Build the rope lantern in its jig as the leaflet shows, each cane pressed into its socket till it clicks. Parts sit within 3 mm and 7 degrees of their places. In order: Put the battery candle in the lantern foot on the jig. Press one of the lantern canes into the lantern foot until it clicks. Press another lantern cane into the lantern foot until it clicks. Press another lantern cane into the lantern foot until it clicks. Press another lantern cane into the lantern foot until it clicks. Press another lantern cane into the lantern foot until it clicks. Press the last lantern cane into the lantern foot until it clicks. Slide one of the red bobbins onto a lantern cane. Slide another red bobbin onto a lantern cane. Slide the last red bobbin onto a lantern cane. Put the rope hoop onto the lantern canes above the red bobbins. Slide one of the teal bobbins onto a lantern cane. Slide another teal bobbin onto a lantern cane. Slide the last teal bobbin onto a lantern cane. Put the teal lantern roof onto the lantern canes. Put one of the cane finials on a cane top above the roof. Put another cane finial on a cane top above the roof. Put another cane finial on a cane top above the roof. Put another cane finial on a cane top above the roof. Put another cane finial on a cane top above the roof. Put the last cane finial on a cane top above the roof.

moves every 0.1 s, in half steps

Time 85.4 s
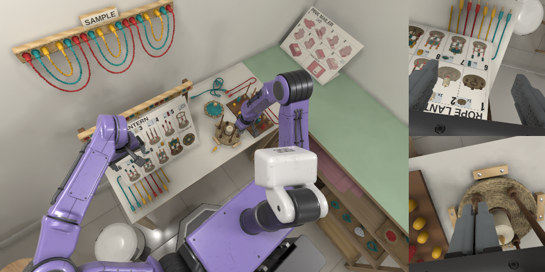C563 R574756383501600500418501443006e579623352 L454687316500600500422500438094e438637235

R500492500
hold
hold
hold
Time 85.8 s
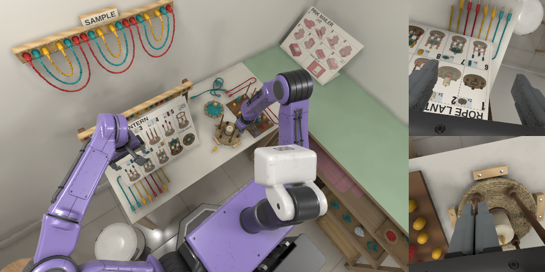C563 R574756383501600499418500443006e579623351 L454687317500600500422500438094e438637235

R500494500
hold
hold
R500500500
R499504498501500504516
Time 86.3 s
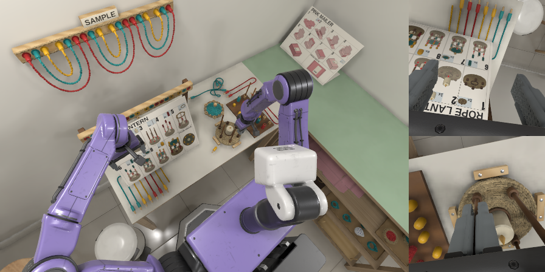C563 R575756383501600499418501443007e578623351 L454687317500600500422500438094e438636235

hold
R499502498501500502500
hold
R500500500
R500488500
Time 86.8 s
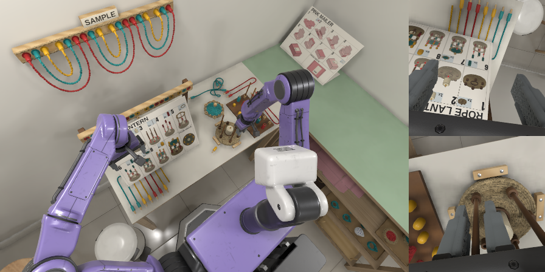C563 R574756383500600500418500443022e579623352 L454687317500600500422500438094e438636235

R500472500
R500440500
R500410500e504446426
R500382500
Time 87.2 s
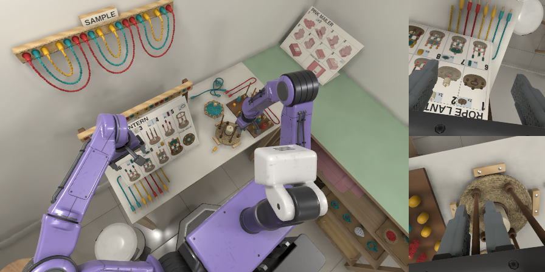C563 R574749383500600500418500443022e580619346 L454687317500600500422500438094e438636235

R501368504
R511380530
R526404563
R539440599
